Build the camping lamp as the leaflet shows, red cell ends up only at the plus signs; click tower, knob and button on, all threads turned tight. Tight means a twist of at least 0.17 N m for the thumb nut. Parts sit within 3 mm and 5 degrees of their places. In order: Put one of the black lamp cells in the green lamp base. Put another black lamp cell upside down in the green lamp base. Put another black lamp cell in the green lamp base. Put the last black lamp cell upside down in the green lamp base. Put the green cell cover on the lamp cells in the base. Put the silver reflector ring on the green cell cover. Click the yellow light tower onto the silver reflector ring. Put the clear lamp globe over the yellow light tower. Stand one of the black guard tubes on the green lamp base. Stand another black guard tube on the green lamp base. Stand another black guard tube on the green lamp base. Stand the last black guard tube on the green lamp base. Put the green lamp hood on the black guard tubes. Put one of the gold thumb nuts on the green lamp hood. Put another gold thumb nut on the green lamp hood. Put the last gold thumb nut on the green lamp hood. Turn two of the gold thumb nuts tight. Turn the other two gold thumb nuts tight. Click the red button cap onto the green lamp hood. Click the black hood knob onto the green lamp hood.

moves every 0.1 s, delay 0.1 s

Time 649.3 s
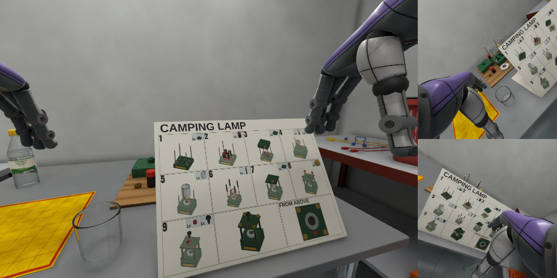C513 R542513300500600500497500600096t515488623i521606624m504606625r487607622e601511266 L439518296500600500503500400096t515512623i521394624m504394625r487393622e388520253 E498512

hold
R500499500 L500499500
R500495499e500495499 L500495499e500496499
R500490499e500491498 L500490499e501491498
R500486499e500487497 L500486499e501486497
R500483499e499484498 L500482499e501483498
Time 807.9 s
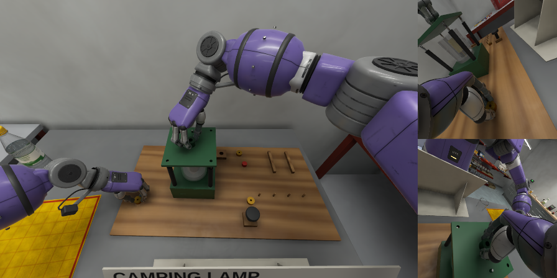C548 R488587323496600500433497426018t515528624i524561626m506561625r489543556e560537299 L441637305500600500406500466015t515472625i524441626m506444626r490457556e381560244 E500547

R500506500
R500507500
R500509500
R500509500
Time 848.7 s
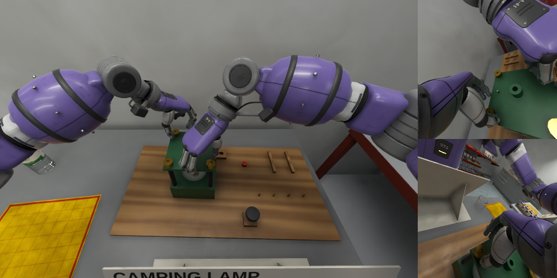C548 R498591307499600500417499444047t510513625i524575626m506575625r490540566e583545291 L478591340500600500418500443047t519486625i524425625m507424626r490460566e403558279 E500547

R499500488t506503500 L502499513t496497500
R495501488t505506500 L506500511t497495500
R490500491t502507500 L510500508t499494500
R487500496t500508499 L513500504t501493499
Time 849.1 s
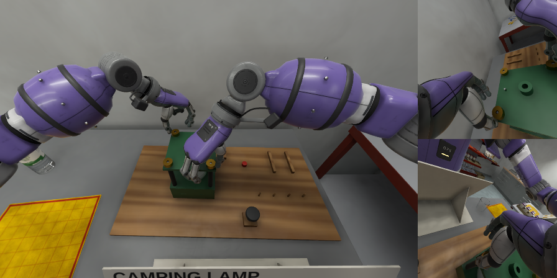C548 R497591302499600500417499444047t518513625i524575626m506575625r490540566e583545291 L478591345500600500418500443047t512487625i524425625m507424626r490460566e407558282 E500547

R487500502t498507499 L514500499t502494499
R488500506t496506499 L513500494t505493499
R491500511t494504500 L509500489
R495500514t492501500 L505501486t507499501
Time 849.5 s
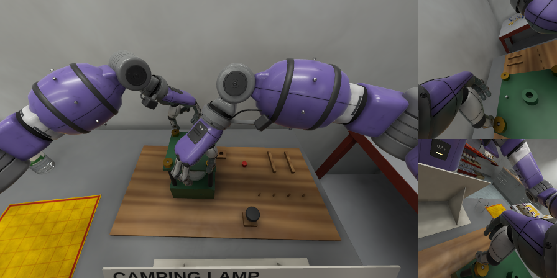C548 R492591302499600500417499444038t521522624i524575626m506575625r490540566e578545293 L483591345500600500418500443039t510478623i524425625m507424626r490460566e409558283 E500547

R501500515t492497500 L499501485t507502501
R506500513t493494500 L494502487t506505502
R511501510t495492501 L489502491t504508502
R514501506t498491501 L487502495t501510502
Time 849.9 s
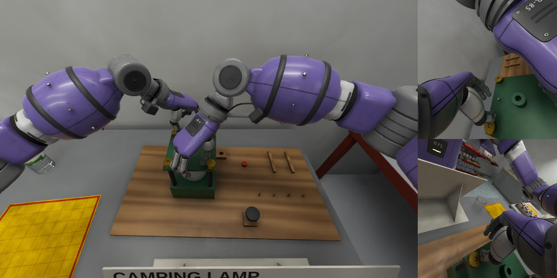C548 R493591307499600500417499444035t512525623i524575626m506575625r490540566e578545293 L483591340500600500418500443035t519474624i524425625m507424626r490460566e406559281 E500547

R514501500t501490501 L485501501t498510501
R513501495t504492501e512496495 L487500505t496507500
R509500490t506496501 L491500510t493505500
R505500488t508500501 L495500513t492501499
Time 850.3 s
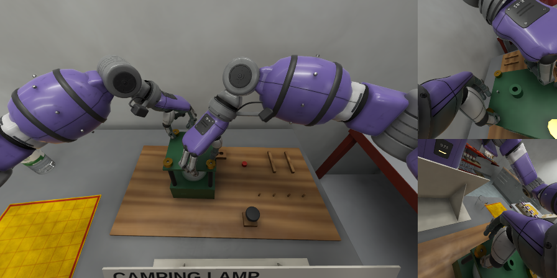C548 R498592307499600500417499444047t510513624i524575626m506575625r490540566e583545291 L478592340500600500418500443047t521486625i524425625m507424626r490460566e404558279 E500547

R499500488t506503500 L501500513t494498499
R495500488t505506500 L506500512t496495499
R490500491t502507500 L510500507t498495500
R487500496t500508500 L512500503t501494500
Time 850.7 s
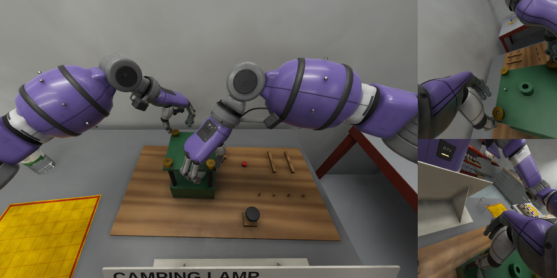C548 R497591302499600500417499444047t518513625i524575626m506575625r490540566e583545291 L479592345500600500418500443047t512486624i524425625m507424626r490460566e407558282 E500547

R487500502t498506499 L512500499t502495500
R488500506t496505499 L512500494t505494500
R491500511t494503499 L509501489t507495500
R495500514t492500500 L506501486t509498500
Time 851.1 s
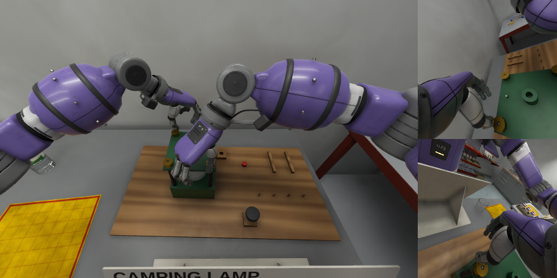C548 R492592302499600500417499444038t521522624i524575626m506575625r490540566e578545293 L483591345500600500418500443039t509479623i524425625m507424626r490460566e409559283 E500547

R501500514t492498500 L499501486t509502501
R507501513t493495501 L494502487t506506501
R511501510t496493501 L489502491t503508501
R514501506t499491501 L486501495t501510501
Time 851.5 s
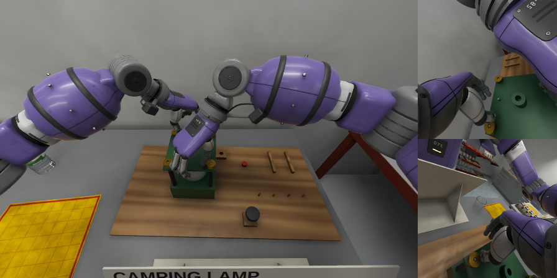C548 R493591307499600500417499444035t511525623i524575626m506575625r490540566e578546293 L483592339500600500418500443036t519475624i524425625m507424626r490460566e406559281 E500547

R514501500t502491501 L486500501t498507501
R514501496t504491501e513497495 L487500505
R514500494t506494501 L486500506500500500500t494504501e494495497
R513500496t508498501 L486500504t493501500
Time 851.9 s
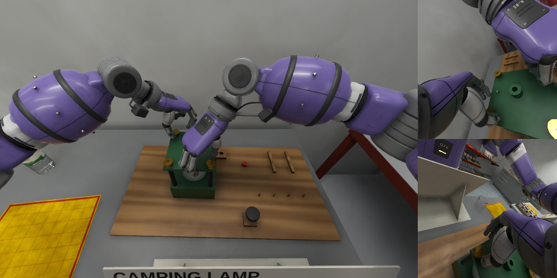C548 R498591307499600500418499443046t509514624i524575626m506575625r490540566e583545291 L478591340500600500418500443046t520485625i524425625m507424626r490460566e403558279 E500547

R509500504t505502500 L491500497t495498500
R505501509t502504500 L496501491t499497499
R502500508t500504500 L499500492t500497499
hold
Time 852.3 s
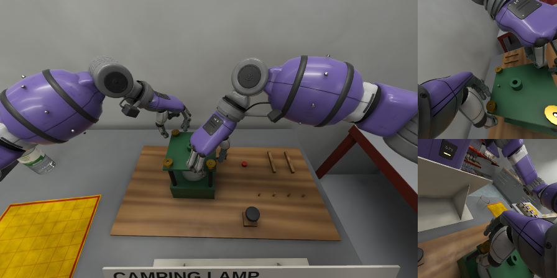C548 R501592309499600500417499444044t516516625i524575626m506575625r490540566e584545290 L474592338500600500418500443044t515483624i524425625m507424626r490460566e400558276 E500547

Lt500499500
hold
hold
R493500502 L506500499
R488500502 L512500499
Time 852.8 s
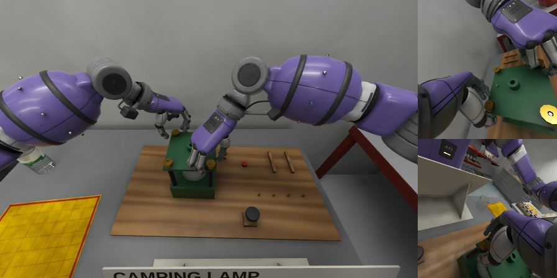C548 R500592309499600500417499444042t515518625i524575626m506575625r490540566e583545291 L475592338500600500418500443042t515482624i524425625m507424626r490460566e401558277 E500547

R491500497 L510500504
R498500490 L503500510
R502500487 L498500512
R502500486t500502499 L498500513
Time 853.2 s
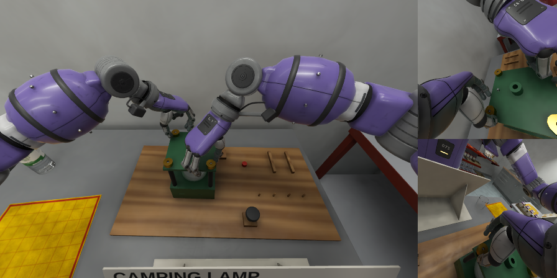C548 R499592306499600500417500444046t514514625i524575626m506575625r490540566e583545291 L477592341500600500418500443046t516486625i524425625m507424626r490460566e403558279 E500547

R498500486t501505499 L502500514t499495500
R494500487t502508499 L506499513t499493500
R490500491t502510499 L511499508
R487499496t500511499 L513500504t501491499
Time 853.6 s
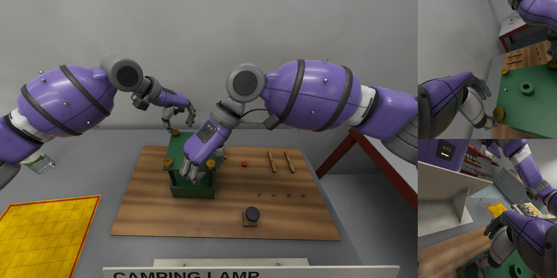C548 R497592302500600500417500444046t517514624i524575626m506575625r490540566e583546291 L479592346500600500418500443046t512485625i524425625m507424626r490460566e407558282 E500547

R485499501t498510499 L514500498t503492499
R487499506e487496507 L513500494t505493499
R491500511t495502500 L510500489t506497500
R496500512t497498501 L505501486
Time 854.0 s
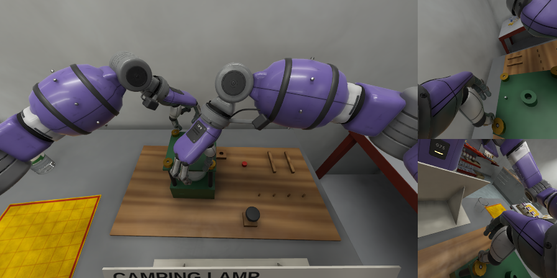C548 R492591303499600500417499444035t516525623i524575626m506575625r490540566e579545293 L484591344500600500417500444037t515476623i524425625m507424626r490460566e409559283 E500547

R501500513t497496501 L499500487t503503501
R506501512t498494501 L494501488t502505501
R510501509t499492501 L490500492t500505501
R513501505t501490501 L487500496t499507501
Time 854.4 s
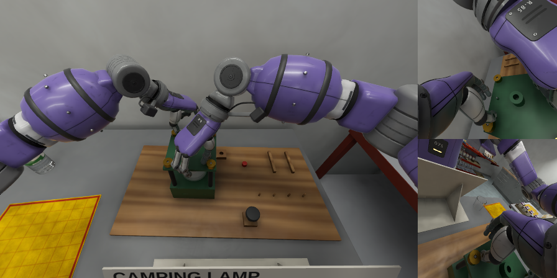C548 R494591308499600500417499443035t512525624i524575626m506575625r490540566e578545293 L482591339500600500418500443036t519475624i524425625m507424626r490460566e406559281 E500547

R514501499t503489501 L486500502t497508501
R513501494t505491501 L487501506t495508500e494495497
R509500489t507495501 L490501511t493507500
R505500487t506500500 L494500514t491503500
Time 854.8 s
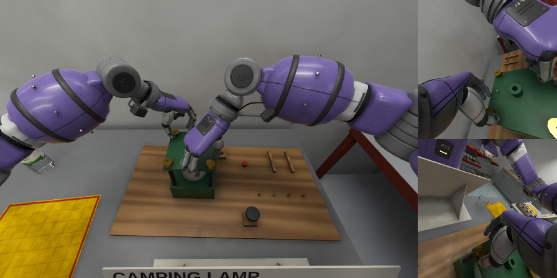C548 R499591306499600500418500443049t515512625i524575626m506575625r490540566e582545291 L477592341500600500418500443047t517487625i524425625m507424626r490460566e403558279 E500547

R499500487t503502500 L501499515t492499500
R494500489t502504500 L506499512t496497500
R490500492t500505500 L510500508t499496499
R487500495t499506500 L512500504t502495499
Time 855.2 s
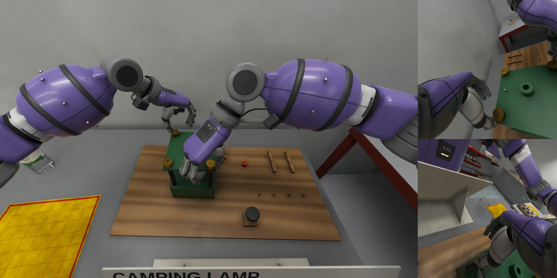C548 R496592301499600500417500444046t519515625i524575626m506575625r490540566e583545291 L480592346500600500418500443045t510485624i524425625m507424626r490460566e407558282 E500547

R487500501t497505499e488497506 L513500499t504495500
R488500506t495505499 L512500495t505496500
R491500511 L509500490t507497500
R496500514t492501500 L505501486t508500501
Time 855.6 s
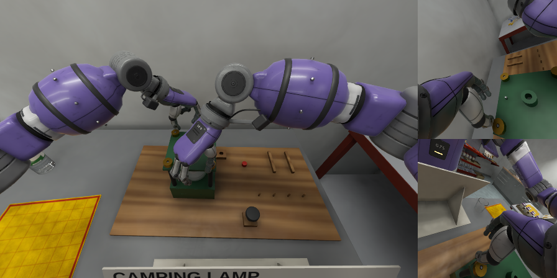C548 R492591303499600500417499444038t520523624i524575626m506575625r490540566e578545293 L484591344500600501417500444038t510478623i524425625m507424626r490460566e409558283 E500547

R502500514t492498500 L499501485t508503501
R506501513t493495501 L494502487t506506501
R510501510t495492501 L489502491t504507501
R514501506t498490501 L486501495t501509501
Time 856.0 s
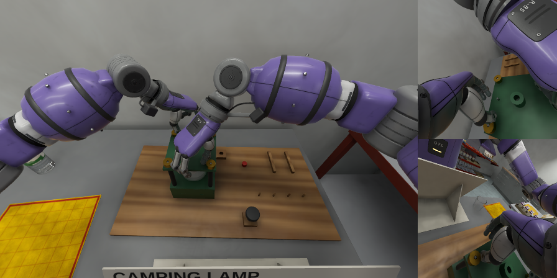C548 R493591308499600500417499444036t510524624i524575626m506575625r490540566e578545293 L482592339500600500418500443040t519479624i524425625m507424626r490460566e406559281 E500547

R515501500t501491501 L486500501t498506501
R513500494t504494501 L488500506t496505501
R508500490t506498501 L491500510t494502500
R504500488t505501500 L495500513t494499500
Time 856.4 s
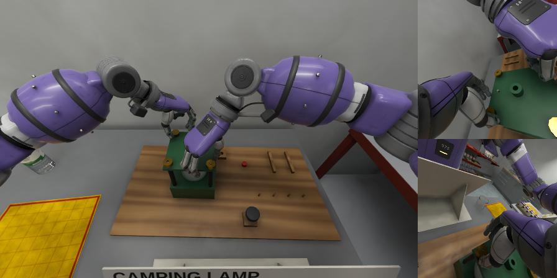C548 R498591306499600500417499444048t511512625i524575626m506575625r490540566e583545291 L477592341500600500418500443048t518487625i524425625m507424626r490460566e403558279 E500547

R499500487t505504500 L501500513t495497499
R494500489t503505499e499497501 L506500512t497495499
R490500492t502508499 L511500508t499494499
R487500496t500507499 L513500504t501493500
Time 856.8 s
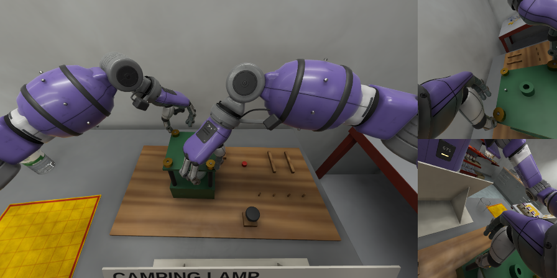C548 R497592302499600500417500444047t518513624i524575626m506575625r490540566e583545291 L479592346500600500418500443045t512485624i524425625m507424626r490460566e407558282 E500547

R487500501t497508499 L513500498t502495500
R487500505t495507500 L511500493t504496500
R487500507t493504500 L508501489t506498500
R489500509t493501500 L505501486t508500501
